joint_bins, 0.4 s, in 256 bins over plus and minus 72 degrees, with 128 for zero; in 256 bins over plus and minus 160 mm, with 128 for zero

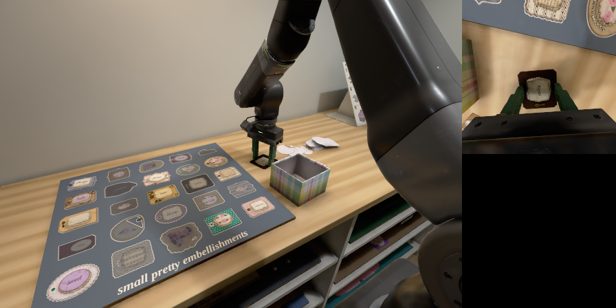R joints 7 55 76 0 49 -114, 611 -132 13, 0 0 -100, 96 29 0, 56. Torso joints 461. Base. Camera 85 276 403, 77 -41 -49, -48 -88 -1

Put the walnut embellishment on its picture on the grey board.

128 128 128 128 128 128 124 128 128 128 128
